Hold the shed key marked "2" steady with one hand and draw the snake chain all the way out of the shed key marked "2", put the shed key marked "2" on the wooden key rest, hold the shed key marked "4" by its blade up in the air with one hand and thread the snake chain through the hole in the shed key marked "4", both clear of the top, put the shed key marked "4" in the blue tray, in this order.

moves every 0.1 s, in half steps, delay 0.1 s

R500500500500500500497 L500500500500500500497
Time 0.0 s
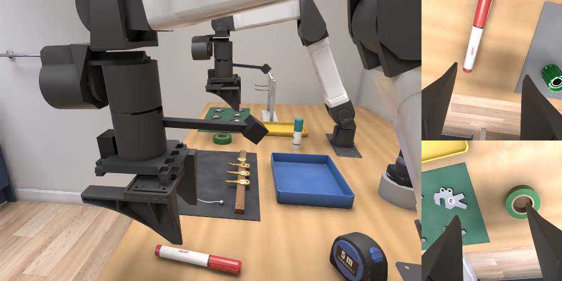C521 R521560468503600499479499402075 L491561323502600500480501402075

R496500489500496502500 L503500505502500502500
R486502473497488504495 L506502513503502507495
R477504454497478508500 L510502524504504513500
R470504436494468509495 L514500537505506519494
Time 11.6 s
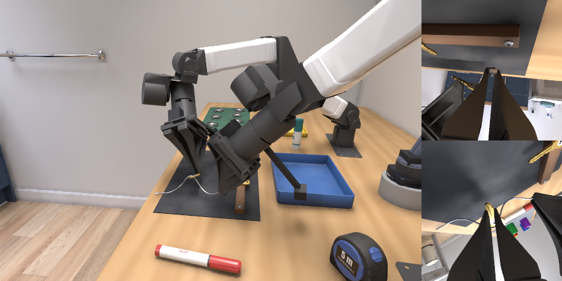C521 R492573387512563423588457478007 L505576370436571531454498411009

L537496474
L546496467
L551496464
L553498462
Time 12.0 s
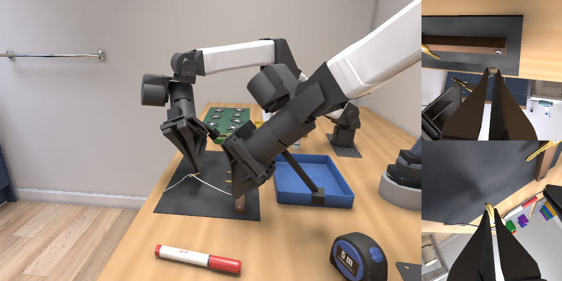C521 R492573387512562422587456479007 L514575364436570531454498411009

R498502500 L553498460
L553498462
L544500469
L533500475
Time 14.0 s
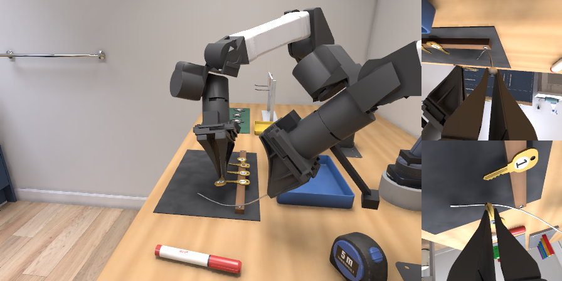C521 R508573379503582443596482479007 L525566353437569537448498415009

R544522479520494515500 L489410480505522505500
R531528485512496512500 L489402478505524507500
R518528491507498507500 L487394478505526507500
R507520493503498505500 L488392476505526507500
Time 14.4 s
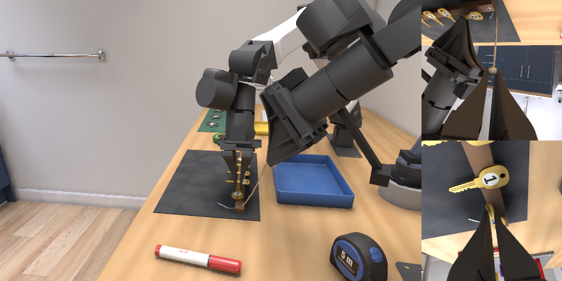C521 R515579375498588453598493481007 L522548349441565548435498424009

R503510496 L488390476505526507500
R500510498 L490396476505526507500
L489404478505524507500
R500510500 L491416480503520505500
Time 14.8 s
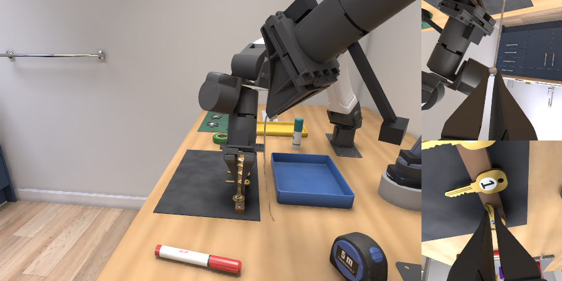C521 R516580375497589454598494482007 L520527345448560560423497436009

L493426483503518505500
L494438485504516503500
L498452489504512503500
L497466493502508502500
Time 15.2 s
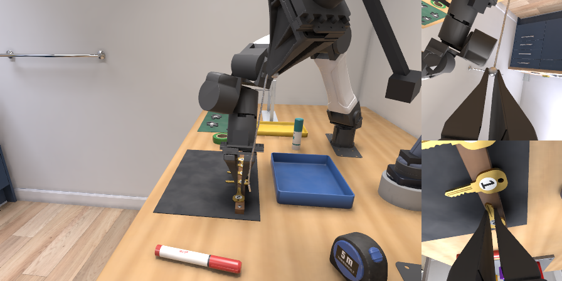C521 R516580375497589454598494482007 L518514341454558567416496446009

L499476496
L498486498500504500500
hold
L500496500
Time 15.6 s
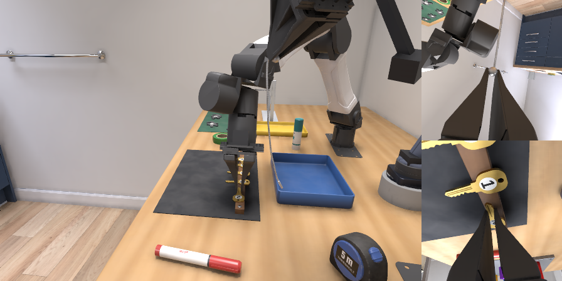C521 R516580375497589454598494482007 L518510341456557569414496448009

hold
hold
hold
hold
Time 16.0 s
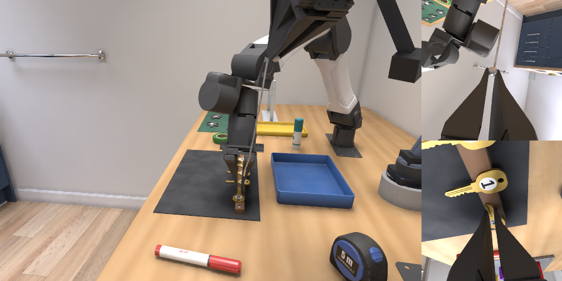C521 R516580375497589454598494482007 L518510341456557569414496449009

hold
hold
hold
hold
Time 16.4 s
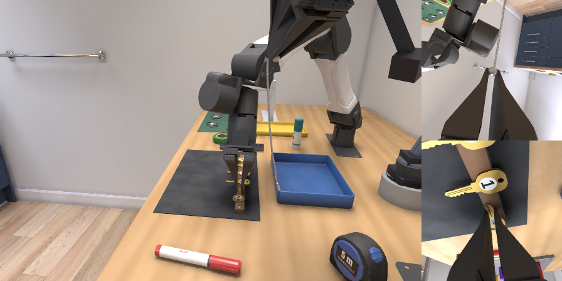C521 R516580375497589454598494482007 L518510341456557569414496449009

hold
hold
hold
hold
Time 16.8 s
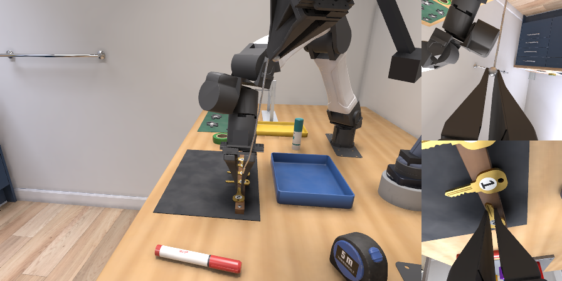C521 R516580375497589454598494482007 L518510341456557569414496449009

hold
hold
hold
R500510500502500502512
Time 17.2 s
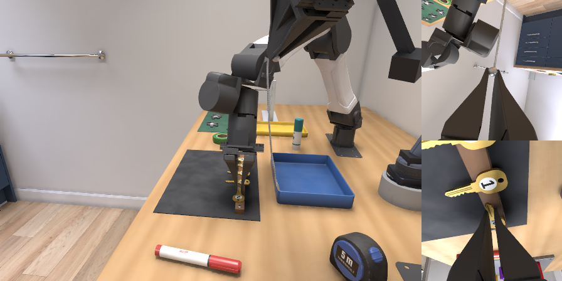C521 R516580375497589454598494482007 L518510341456557569414496449009

hold
R504512501500500498500
hold
hold
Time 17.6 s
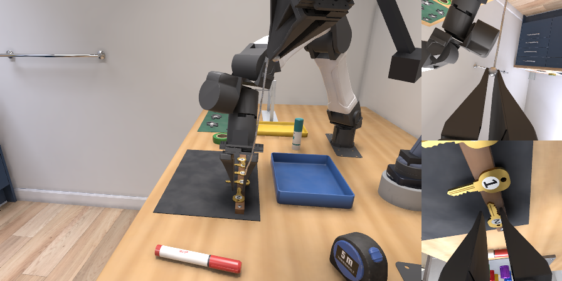C521 R515580375496589454598495481019 L518510341456557569414496449009

hold
hold
hold
hold
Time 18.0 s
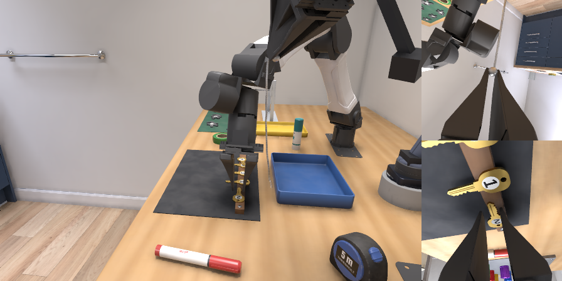C521 R515580375496589454598495481019 L518510341456557569414496448009

hold
hold
R504486503506498499500
R503464509512496498500
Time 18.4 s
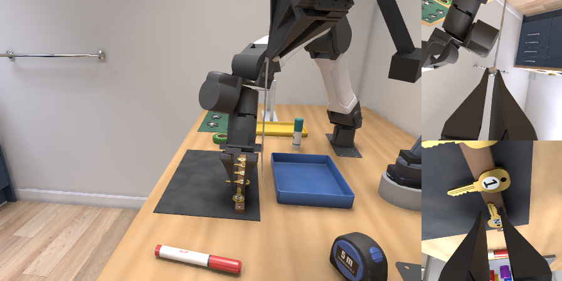C521 R515580375496589454598495481019 L518510341456557569414496448009

R503456529523494498500
R508468552531490497500
R517484570539488496500
R520496574539486496500
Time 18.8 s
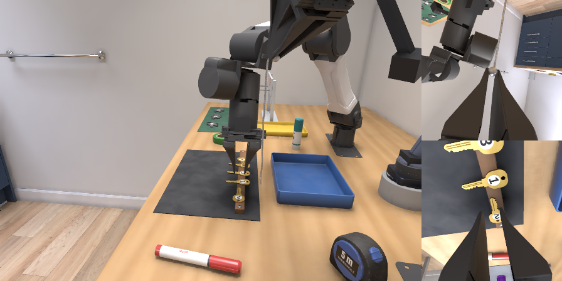C521 R516572382499595470599496485019 L518510341456557569414496448009

R517502582539486496500
R517506580539486498500
R517510582539488498500
R517514580535490498500
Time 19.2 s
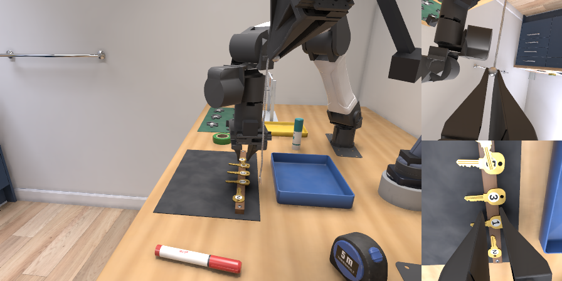C521 R520573398502600497600497494019 L518510341456557569414496449009

R512516561523492498500
R508516538512496500500
R503510517
hold
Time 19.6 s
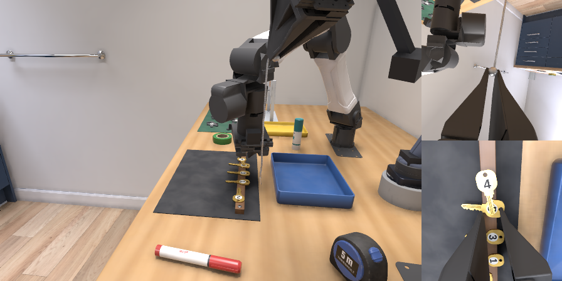C521 R522577408504599511600496498019 L518510341456557569414496448009

hold
hold
hold
R497510506500498502496
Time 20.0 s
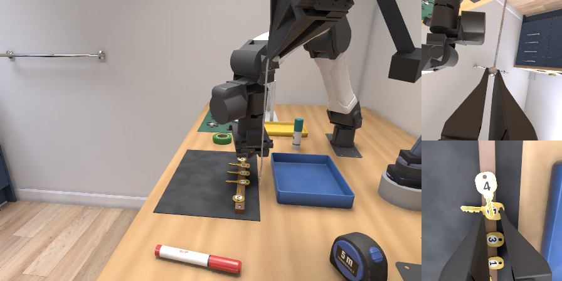C521 R522577408504599512600496498019 L518510341456557569414496448009

R497524508
R497528506
R498522502
R498514502500500500500
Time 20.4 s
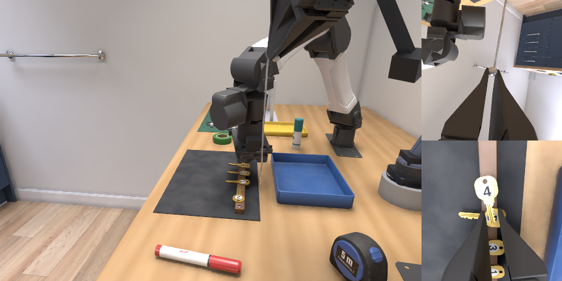C521 R522581409503599511600497499015 L518510341456557569414496448009

hold
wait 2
R499510504500500498495
hold
R499508504502500498497
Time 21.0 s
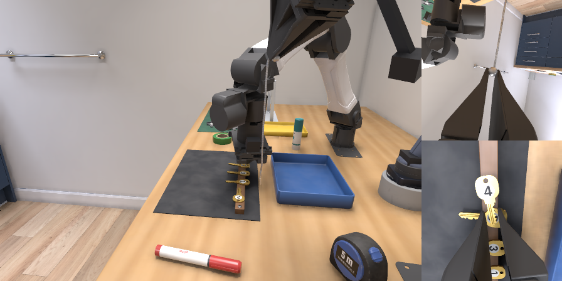C521 R522582409503599511600497499010 L518510341456557569414496448009

hold
R497510504500500500497
hold
hold
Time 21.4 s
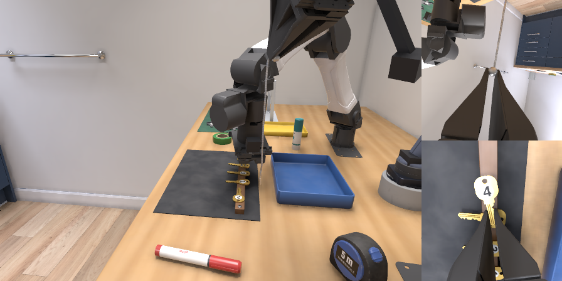C521 R522582409503599511600497499007 L518510341456557569414496449009

hold
R498494502500504498500
R498478502500508498500
R496462497498516502500
R497458495496526501500
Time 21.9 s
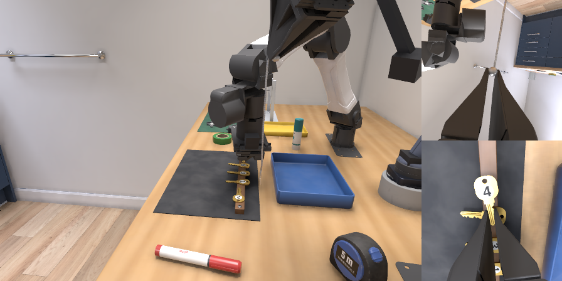C521 R522579409504599511600497495007 L518510341456557569414496448009

R497462493494534501500
R497470493493538503500
R499482494494540501500
R501490496494542499500
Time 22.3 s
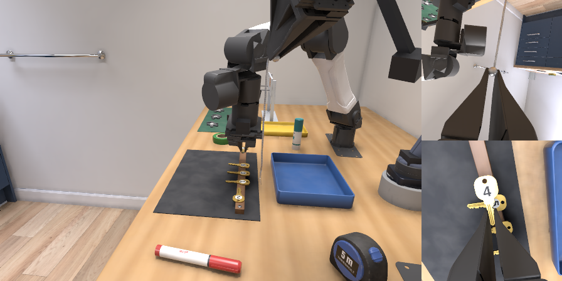C521 R521572408504600506596497473007 L518510341456557569414496449009

R499492496492542499500
R499494496494542499500
R497494495494542499500
R497496495494542497500
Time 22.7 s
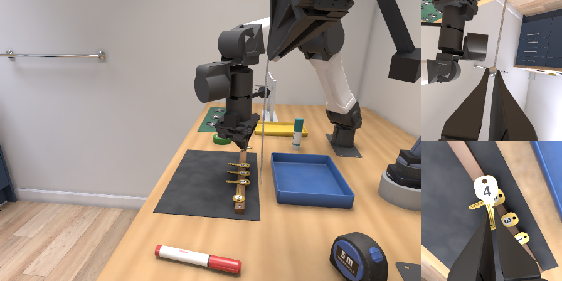C521 R521571407506600500585495447007 L518510341456557569414496448009

R496494497494540497500
R498494498494540497500
R498494500495542495500
R496494499495542495500
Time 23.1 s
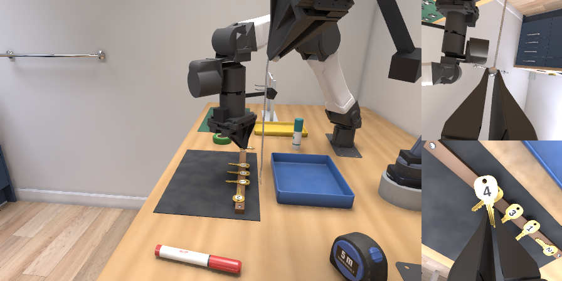C521 R521570407507600494567491426007 L518510341456557569414496448009

R494492499495542495500
R496492499495540495500
R496492499493540493500
R496494499493540493500
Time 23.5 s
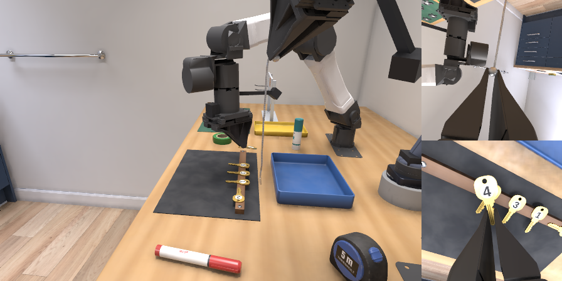C521 R520569406508599489543486411007 L518510341456557569414496448009

R494492499495542493500 L500498502
R494492501495542491500 L499498506
R494490501495540491500 L498498510
R494492501495540491500 L501498516
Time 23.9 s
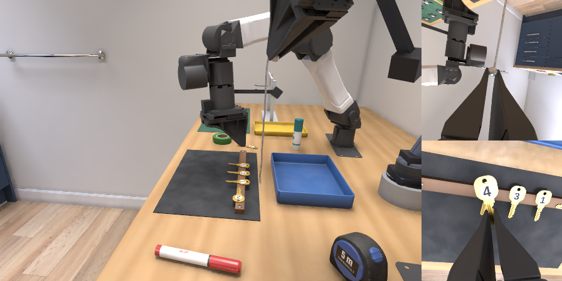C521 R519567407510598483516482403007 L518510341456557569414496449009

R494492501495540491500 L503498521
R496492501496540489500 L502498527
R498492502496540489500 L503500533
R496490501496542489500 L504500539502500500500
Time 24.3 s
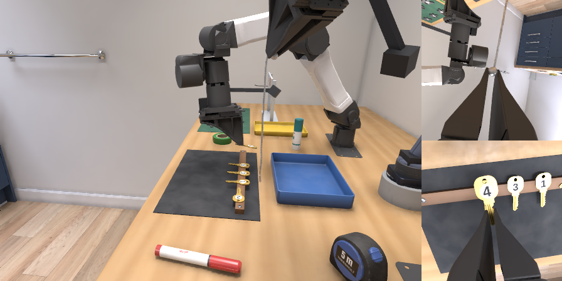C521 R518566407511597478488479403007 L519509346456557569414496449009

R496490501496540487500 L505500545
R496490499496540487500 L506500552
R496490499496540487500 L505500556
R498490500496540485500 L504500560
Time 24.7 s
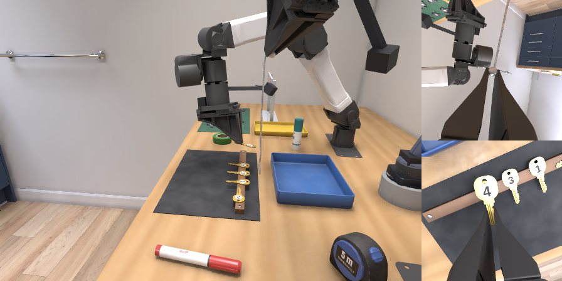C521 R517565407512595473460480411007 L520509355456556570414496449009

R496490497496540485500 L506500562502498500500
R496490497496540485500 L508498564
R499488496498538486500 L508496562
R501488496498538486500 L508496564
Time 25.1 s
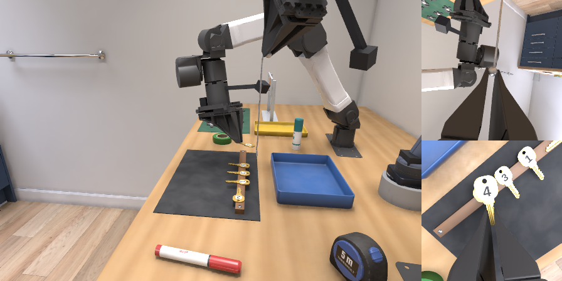C521 R517564407514594468436484425007 L521510367455556570415497448009

R501488492496538485500 L506496560
R501490492497538483500 L507494556
R502490488497538483500 L506494550502500500500
R504490487499538484500 L505494545
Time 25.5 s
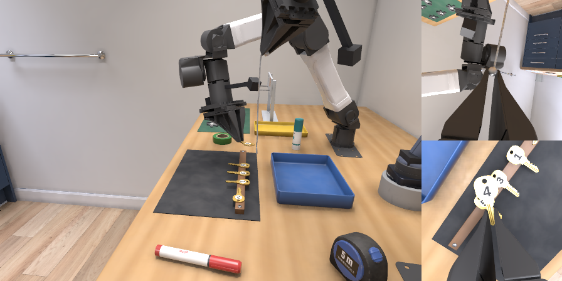C521 R517563405516592463418492444007 L522509378455556570415497448009

R507488485499538482500 L504496539
R505488485497538481500 L503496533
R507488481497538481500 L502496527
R510488477499538482500 L502496523
